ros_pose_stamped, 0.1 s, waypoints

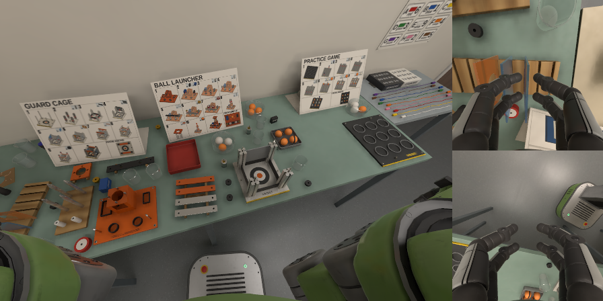R 228 -611 191, 0 0 -100, -47 88 0, 29, tips 19 -23 146, 18 23 147, -18 23 147, -18 -23 147. L 259 775 98, 0 0 -100, -100 -8 0, 17, tips 18 16 146, 18 -17 146, -18 -16 146, -18 17 146. Base. Camera 104 -4 732, 58 -4 -81, -6 -100 0
right_pose: {position: {x: 0.2283, y: -0.6115, z: 0.1913}, orientation: {x: 0.242, y: -0.970, z: 0.000, w: 0.001}}
right_gripper: {position: 0.0294}
right_thumb: {thumb_x: 0.0187, thumb_y: -0.0227, thumb_z: 0.1464}
right_index: {index_x: 0.0184, index_y: 0.0227, index_z: 0.1467}
right_middle: {middle_x: -0.0184, middle_y: 0.0230, middle_z: 0.1466}
right_ring: {ring_x: -0.0184, ring_y: -0.0230, ring_z: 0.1467}
left_pose: {position: {x: 0.2587, y: 0.7754, z: 0.0982}, orientation: {x: 0.736, y: -0.677, z: 0.001, w: 0.002}}
left_gripper: {position: 0.0169}
left_thumb: {thumb_x: 0.0184, thumb_y: 0.0162, thumb_z: 0.1464}
left_index: {index_x: 0.0184, index_y: -0.0166, index_z: 0.1463}
left_middle: {middle_x: -0.0184, middle_y: -0.0162, middle_z: 0.1462}
left_ring: {ring_x: -0.0184, ring_y: 0.0169, ring_z: 0.1460}
base: {forward: 0.0000, left: 0.0000, turn_left: 0.000}

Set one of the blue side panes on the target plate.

right_pose: {position: {x: 0.2282, y: -0.6111, z: 0.1915}, orientation: {x: 0.241, y: -0.970, z: 0.001, w: 0.000}}
right_gripper: {position: 0.0296}
right_thumb: {thumb_x: 0.0180, thumb_y: -0.0233, thumb_z: 0.1470}
right_middle: {middle_x: -0.0184, middle_y: 0.0234, middle_z: 0.1462}
right_ring: {ring_x: -0.0184, ring_y: -0.0230, ring_z: 0.1472}
left_pose: {position: {x: 0.2589, y: 0.7755, z: 0.0981}, orientation: {x: 0.739, y: -0.673, z: 0.002, w: 0.002}}
left_gripper: {position: 0.0168}
left_thumb: {thumb_x: 0.0184, thumb_y: 0.0170, thumb_z: 0.1464}
left_index: {index_x: 0.0184, index_y: -0.0171, index_z: 0.1463}
left_middle: {middle_x: -0.0184, middle_y: -0.0159, middle_z: 0.1463}
left_ring: {ring_x: -0.0184, ring_y: 0.0170, ring_z: 0.1459}
base: {forward: 0.0001, left: 0.0002, turn_left: 0.000}
